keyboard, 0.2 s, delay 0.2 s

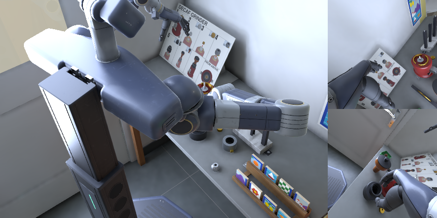R 61 1083 980, 0 100 0, -58 0 81, 38, tips 15 20 124, 23 74 125, 7 74 125, -10 40 66, -22 39 60. L -28 887 1280, 0 100 0, -97 0 -26, 96, tips 15 12 123, 21 -106 124, 4 -106 125, -13 -107 122, -28 -104 102. Base. Camera 1981, -6 72 69, 100 8 0

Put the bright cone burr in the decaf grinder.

R> d13 f11 s43 q3
